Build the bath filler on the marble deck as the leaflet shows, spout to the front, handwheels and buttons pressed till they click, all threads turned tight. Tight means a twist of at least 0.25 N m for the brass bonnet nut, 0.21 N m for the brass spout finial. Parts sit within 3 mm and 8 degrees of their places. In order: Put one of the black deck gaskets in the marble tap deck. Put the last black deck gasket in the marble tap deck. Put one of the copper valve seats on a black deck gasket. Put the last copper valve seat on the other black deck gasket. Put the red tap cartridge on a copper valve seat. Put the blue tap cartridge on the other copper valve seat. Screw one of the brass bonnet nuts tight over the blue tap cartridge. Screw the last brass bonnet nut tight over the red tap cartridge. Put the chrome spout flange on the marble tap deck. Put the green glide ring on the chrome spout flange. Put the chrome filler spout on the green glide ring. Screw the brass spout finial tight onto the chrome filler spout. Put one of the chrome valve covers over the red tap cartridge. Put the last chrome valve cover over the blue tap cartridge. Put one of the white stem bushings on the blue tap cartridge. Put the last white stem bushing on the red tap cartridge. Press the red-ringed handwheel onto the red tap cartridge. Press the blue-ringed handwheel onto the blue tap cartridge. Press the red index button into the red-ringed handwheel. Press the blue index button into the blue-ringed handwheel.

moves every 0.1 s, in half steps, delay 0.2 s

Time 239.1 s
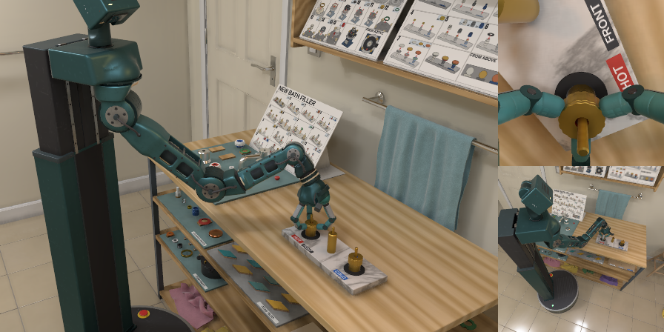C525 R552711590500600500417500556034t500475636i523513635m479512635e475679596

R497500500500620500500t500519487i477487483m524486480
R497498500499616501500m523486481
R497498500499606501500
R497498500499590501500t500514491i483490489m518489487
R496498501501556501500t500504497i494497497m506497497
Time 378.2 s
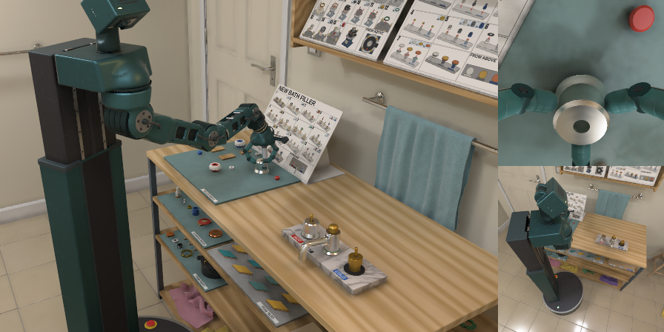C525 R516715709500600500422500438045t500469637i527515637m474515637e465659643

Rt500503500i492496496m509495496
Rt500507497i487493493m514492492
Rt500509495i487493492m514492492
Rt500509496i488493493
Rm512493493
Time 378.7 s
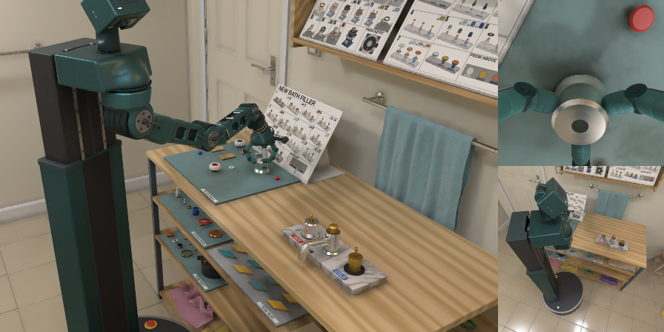C525 R516715709500600500422500438042t500469638i525514636m475514636e465659643

hold
hold
R500484500
R500464500
R500434500
R502412496
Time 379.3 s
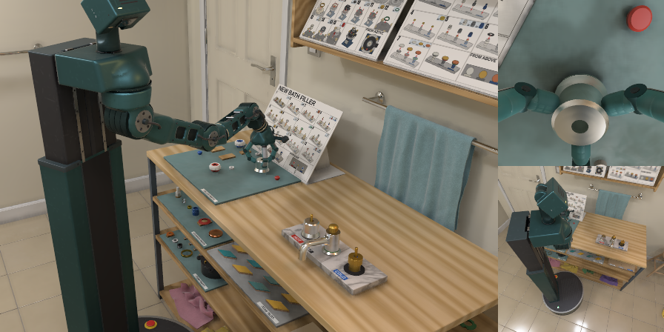C525 R517713709500600500422500438042t500470638i525514636m475514636e465659643

R508400479499504499500
R517406457499508501500
R527438424499514501500
R538470400499518501500
R542492388499520501500
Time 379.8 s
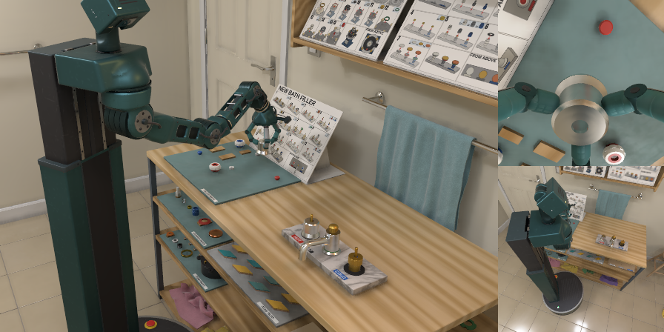C525 R519691703500600500420501440042t500470638i525514636m475514636e467657643

R544496386499522501500
R542498388499524501500
R542498388499524501500
R542498388497524500500t500509495i489493494m512492494
R541498386497524500500
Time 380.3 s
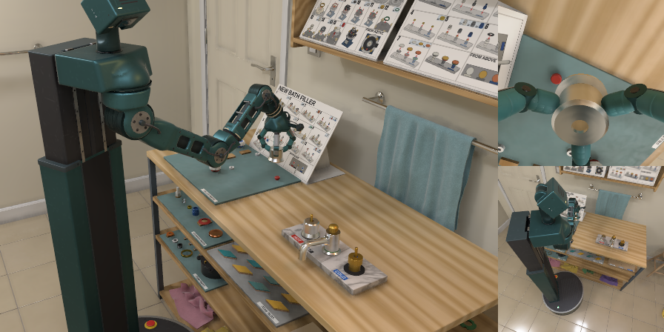C525 R529689675500600501410500457042t500470638i525514636m475514636e473667631

R542496388499524501500
R542496388500526500500
R541496389500526500500
R541498389497526500500
R542496391497526500500
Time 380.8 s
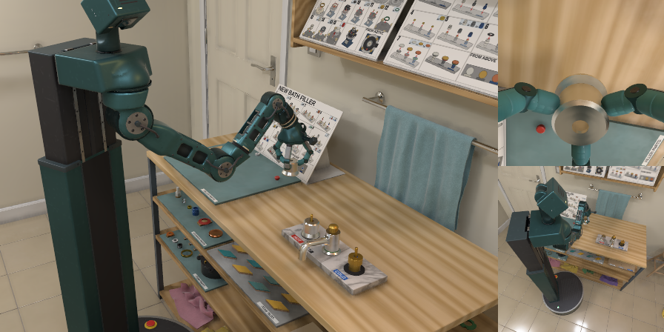C525 R540688646500600501402500478042t500470637i525514636m475514636e479673617

R539496391500526500500
R539496391500526500500i489493494m511492494
R541496389500526500500
R542494391499526499500
R542496391499526499500i489493494m511492494
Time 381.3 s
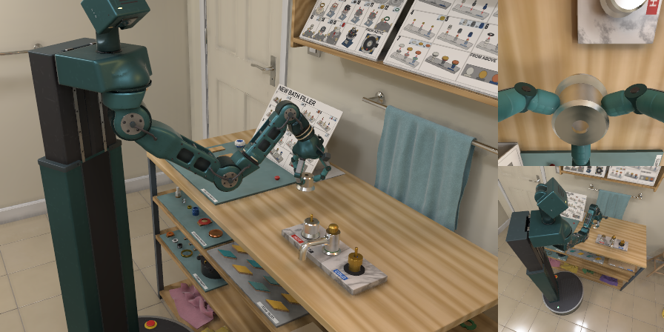C525 R551687618500600500400500501042t500470637i525514636m475514636e486673603

R541496389500526500500i489493494m511492494
R541494389500526500500i489493494m511492494
R541494389500524500500t500509495i489493495m511492494
R539496391499524499500i489493495m511492494
R541496389499524499500i489492494m511492494
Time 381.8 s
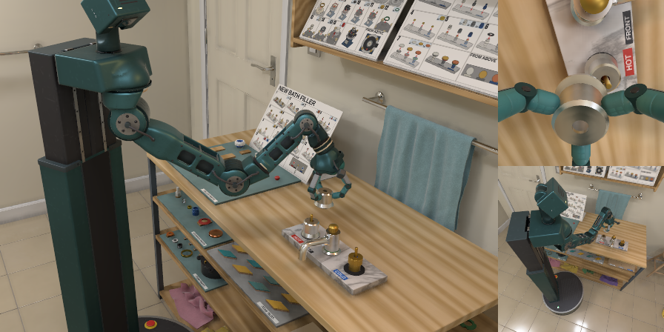C525 R561686589500600501403500524042t500470637i525514636m475514636e492670589

R542496391499522499500i489492494m511492494
R542494391499520499500i489492494m511492494
R541496392499520499500i489492494m511492494
R538502398499520499500i489492494m511492494
R533512410499518499500i489492494m511492494
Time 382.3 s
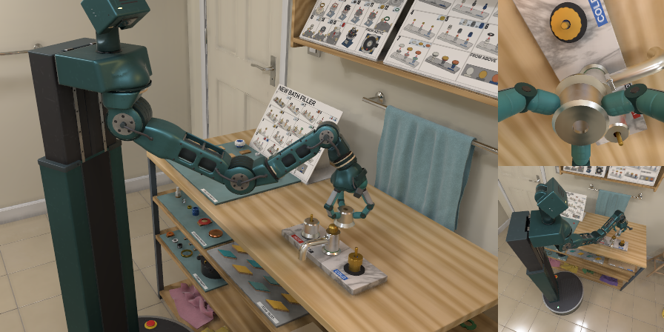C525 R572685561500600500410500543042t500470637i525515636m475514636e498660575

R520520445i489492494m511492494
R508524479499504499500i489492494m511492494
R501518501i489492494m511492494
Ri489492494m511492494
R501500501i489492494m511492494
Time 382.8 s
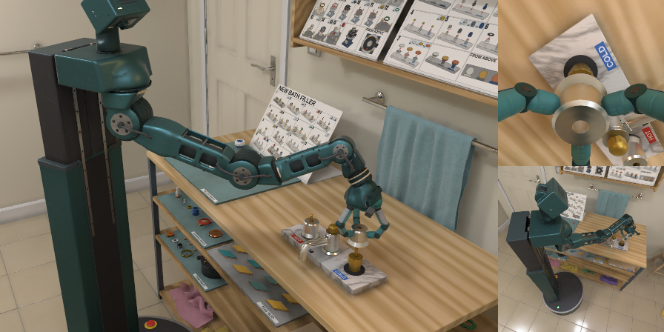C525 R578689545500600500415500552042t500470637i525515636m475514636e501651566

Ri489492494m511492494
Ri489492494m511492494
R500500500i489492495m511492495
R499512501i489492495m511492495
R497524500t500509495i489492495m511492495
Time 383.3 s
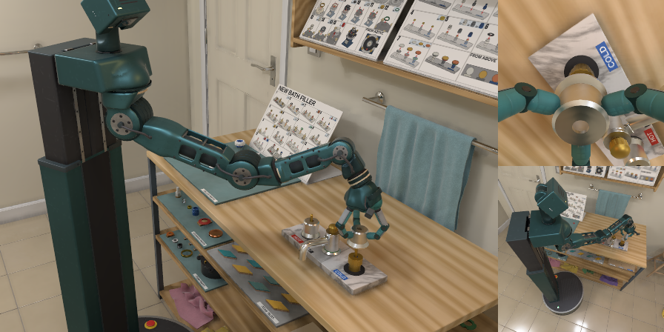C525 R578690545500600500415500552042t500470637i525515636m475514636e501652566

R497536500i489492494m511492494
R499542499i489492494m511492494
R500540500i489492494m511491494
R500530500i489492494m511491494
R500520500501500499500i489492494m511491494
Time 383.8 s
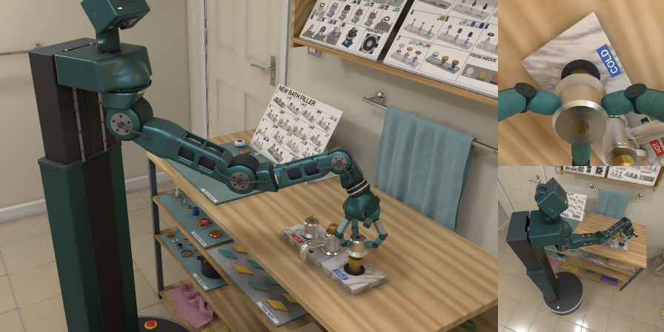C525 R577698545500600500415500552042t500470637i525515636m475514637e499655566

R500516500i489492494m511491494
Ri489492494m511491494
Ri489492494m511491494
Ri489492494m511491494
Ri489492494m511491494
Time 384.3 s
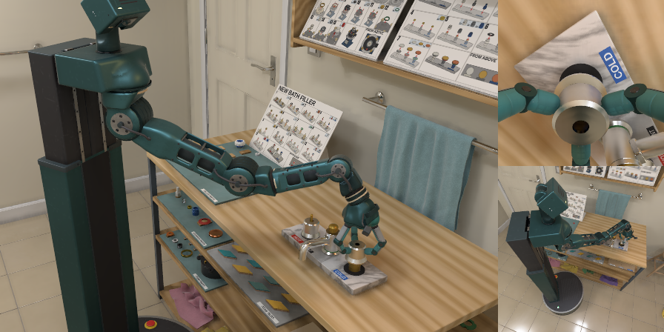C525 R578702546500600500415500552042t500470637i525515636m475514637e499657566

R500502500i489492494m511491494
R500512500i489492494m511491494
R500526500i489492494m511491494
R500534500i489492494m511491494
R500534500i489492494m511491494
R500526500i489492494m511491494
R500516500t500507496i492494496m508493496
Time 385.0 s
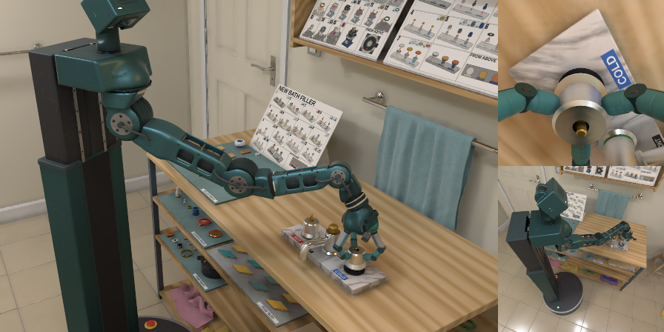C525 R578708546500600500415500552042t500470637i525515636m475514637e498658566

Rt500502499i497498499m503498499
R500498500t500499500i501500500m499500500
Rt500499500
Rt500498500i501501500m499501500
R500498500t500498501i502501500m498501500
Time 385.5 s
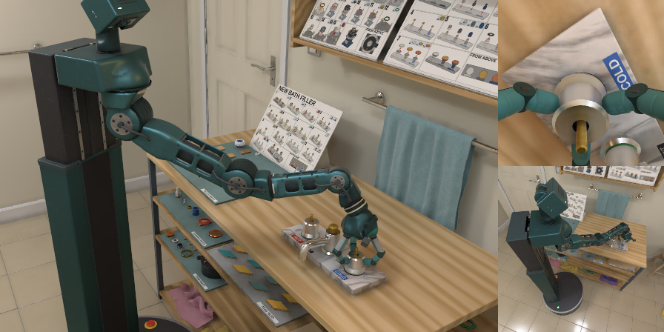C525 R578710546500600500415500552045t500469637i526515637m474515637e498659566

Rt500497502i503502502m497502501
hold
Ri502501502m498501502
R500498500
R500486500
R500468500t500505497i497498497m503498497
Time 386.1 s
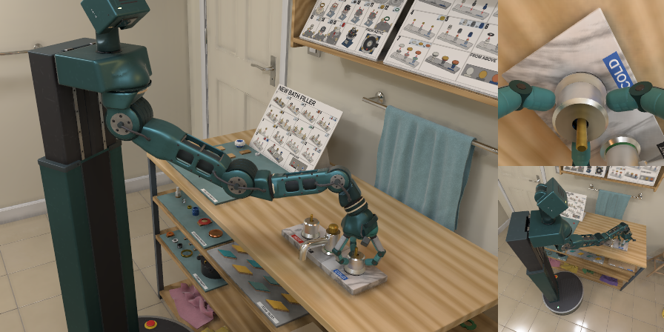C525 R578710546500600500415500552052t500465639i530517639m471517639e498659566

R497444500t500510497i492496497m508496497
R497426500t500503499i499500500m501500500
R490420501t500504497i494496496m506496496
R483428502t500496499i498499499m503499499
R479452504t500502500i495497499m505497499
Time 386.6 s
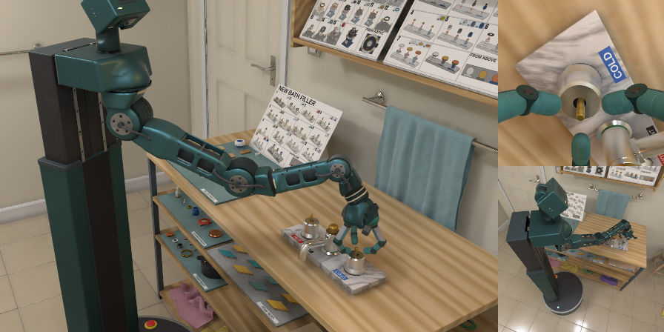C525 R577700546501600500415500552041t500472637i525515637m475515637e499657566

R483474505t500505501m503498501
R489492503t500506501i497498501
Rt500504500
Rt500505497i491495495m509495495
Rt500501500i499500500m501500500
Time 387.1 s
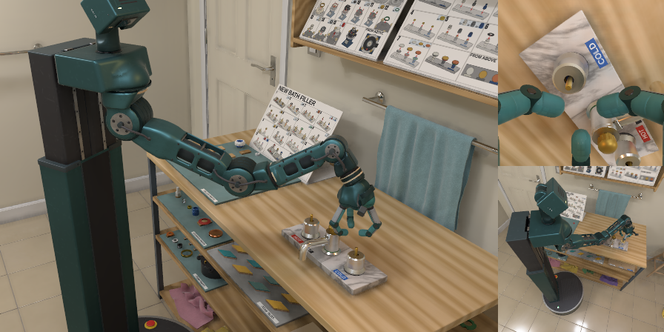C525 R573689547501600500415501552032t500475636i521512636m479512636e498658566

Rt500503498i495497497m505497497
Rt500498502i504502503m496502503 B500500493
Ri503502502m497502502 B500500479
B500500462
R499500496 B500500448
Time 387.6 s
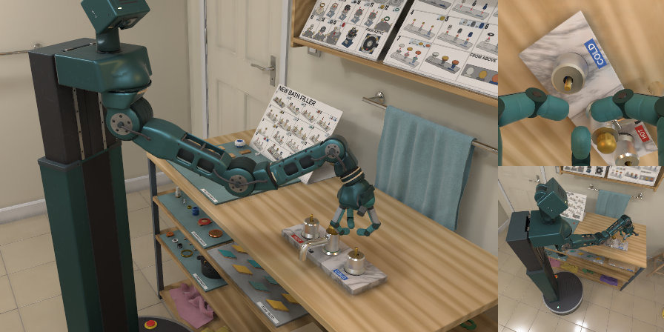C525 R573689546500600500415500552022t500479635i516509634m484509634e498657566

B500500438
R499500496 B500500430
B500500425
B500500423
R499498499 B500500425
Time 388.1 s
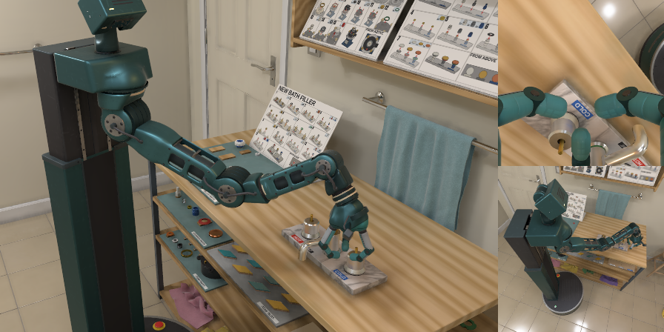C525 R562689515500600500426500567029t500477637i520511637m480511637e492657549

B500500431
B500500441
R503500503 B500500453
B500500467
R503500503 B500500483
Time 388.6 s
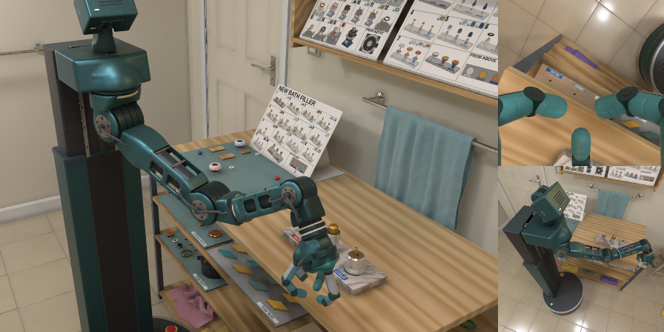C525 R538689477501600500445500584029t500477637i520511637m480511637e479657528

R503500503 B497500495
B489500501
B478500501
R497496506 B466500501
B456500500
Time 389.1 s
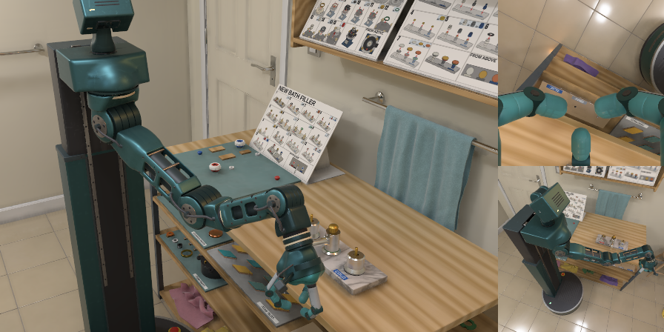C525 R531689470500600500451500587029t500477637i520511637m480511637e474657525

B448500500
B441500500
B435500501
B431500501
B429500501
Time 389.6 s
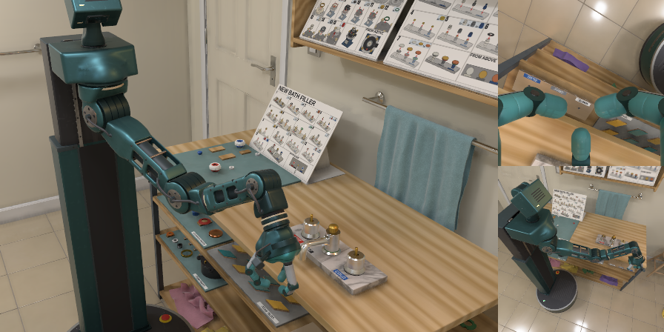C525 R518689491500600500451500587029t500477637i520511637m480511637e462657544

B430500500
B432500500
B437500500
B443500501
B450500501
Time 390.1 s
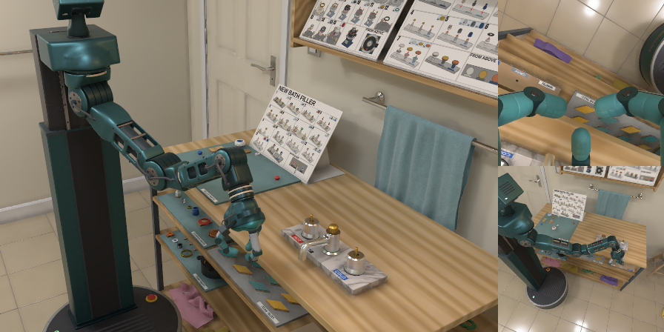C525 R499689522501600500451500587029t500477637i520511637m480511637e443657575

B459500500
B469500500
B480500500
hold
B499500503
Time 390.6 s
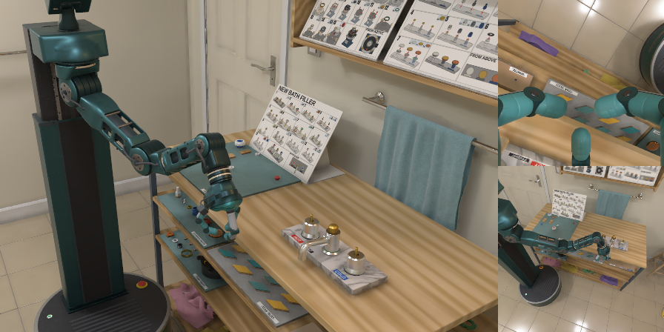C525 R486688542501600500450501587029t500477637i520511637m480511637e430657595

B501500509
B500500517
B500500525
R500496506 B500500532
B500500539
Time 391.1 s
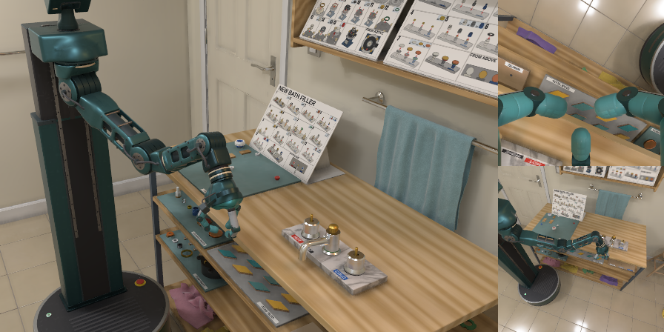C525 R488689546500600500448500586029t500477637i520511637m480511637e431657599

R503502500 B500500545
B500500550
B500500556
R500498503 B500500562
B500500567
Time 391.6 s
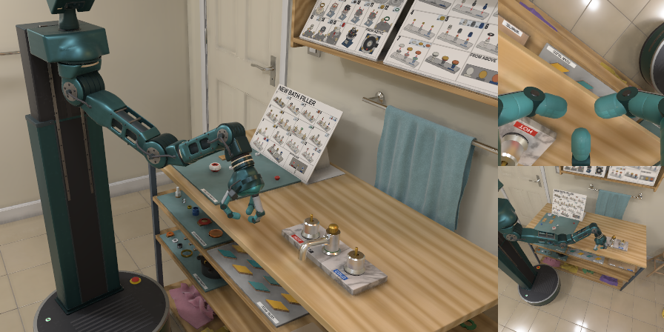C525 R504689566500600500437500577029t500477637i520511637m480511637e439657610

B500500571
B500500575
B500500579
B500500582
R501500501 B500500585
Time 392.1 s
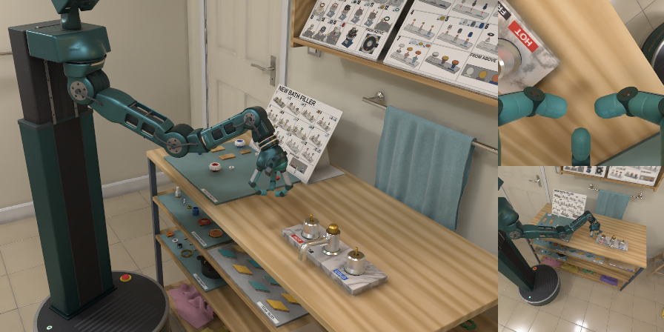C525 R523689605500600500420500560029t500477637i520511637m480511637e450657631

R501500501500498500500 B500500587
B500500588
B500500589
B500500590
B500500590
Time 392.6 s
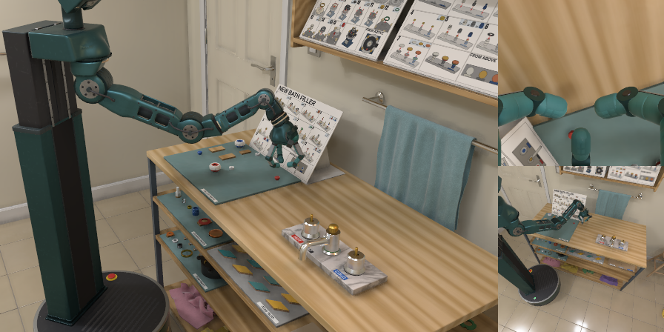C525 R533689657500600500405500532029t500477637i520511637m480511637e455657660

B500500589
B500500587
B500500584
B500500582
B500500579
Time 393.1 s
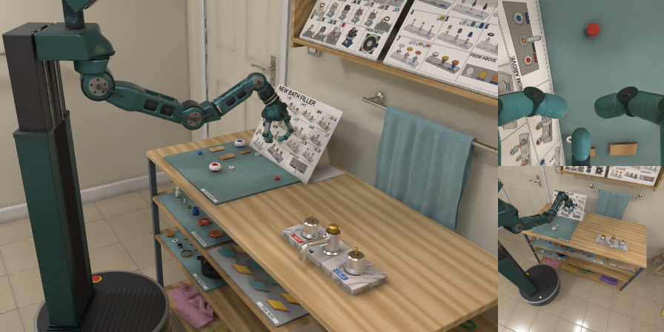C525 R526689712500600500400500501029t500477637i520511637m480511637e451657691

B500500575
B500500571
B500500566
R500500497 B500500561
B500500555
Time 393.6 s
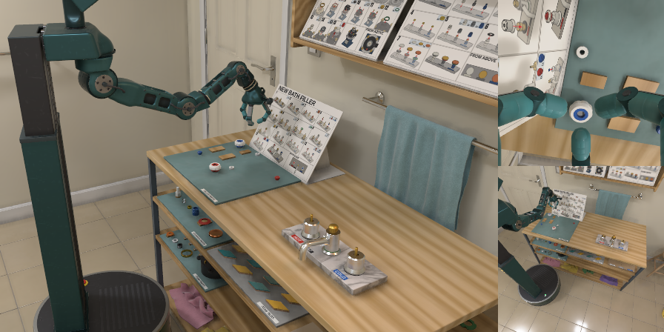C525 R506689756500600500404500473029t500477637i520511637m480511637e440657715

B500500549
B500500543
R501498499 B500500537
R501498499500502500500 B500500530
B500500523
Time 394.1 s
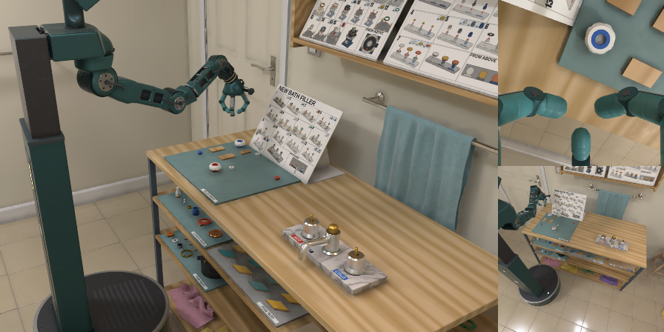C525 R485689783500600500411500455029t500477637i520511637m480511637e428657730

R501500499 B500500515
R503500497 B500500508
hold
hold
hold
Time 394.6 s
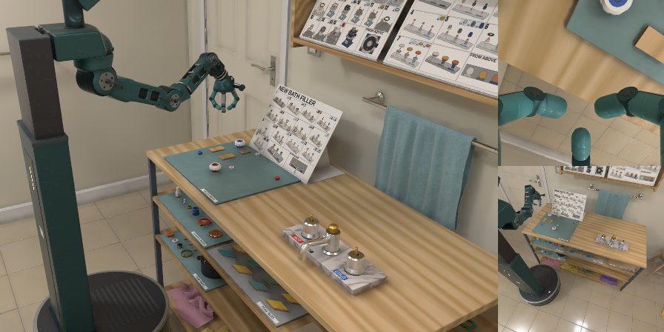C525 R476689792500600500414500449029t500477637i520511637m480511637e423657735

R509502489500506500500
R522506474500514500500
R538512456500524500500
R550516442500530500500
R555518433500534500500
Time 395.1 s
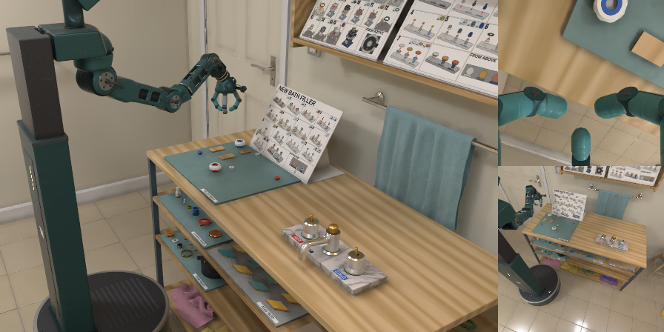C525 R479689788500600500411500455029t500477637i520511637m480511637e424658734

R555518431500536500500
R555518431500538500500
R558516431500536500500
R557518432499536501500
R557518432499536499500
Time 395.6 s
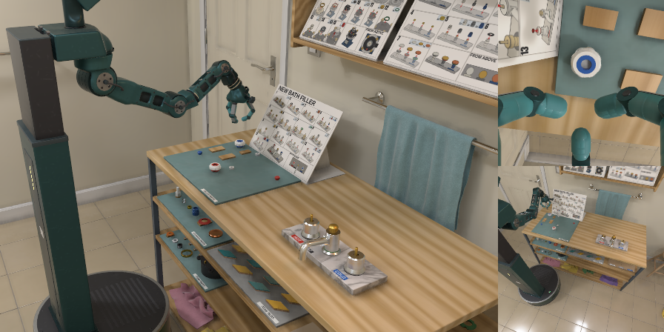C525 R493694771500600501401500485029t500477637i520511637m480511637e430660726

R557518432499536499500
R555518433499536499500
R552522436500534500500
R545526443500530500500
R529528464500518500500
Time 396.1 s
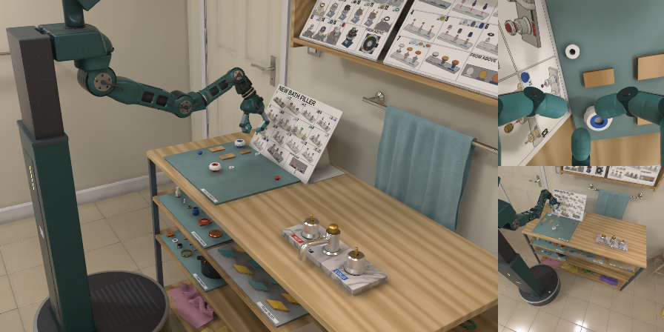C525 R508699753500600500402500517029t500477637i520511637m480511637e438658720

R512524486
R500514500
R499506501499500499500
hold
hold
